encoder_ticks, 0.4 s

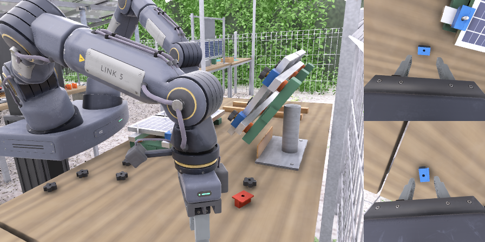R joints 35 60 22 47 -40 70 -34, 590 -478 63, 0 0 -100, -38 93 0, 43. L joints -43 65 -13 70 -5 57 33, 491 -114 101, 0 0 -100, 12 99 0, 56. Torso joints 579. Base. Camera 671 -834 362, -26 92 -29, 97 25 -5
2441,2726,2299,2588,1596,2848,1657,43,1560,2790,1899,2846,1990,2699,2418,56,579,0,0,2048

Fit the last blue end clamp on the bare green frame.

2442,2734,2297,2586,1595,2843,1657,43,1570,2826,1901,2849,1990,2658,2419,56,578,0,0,2048
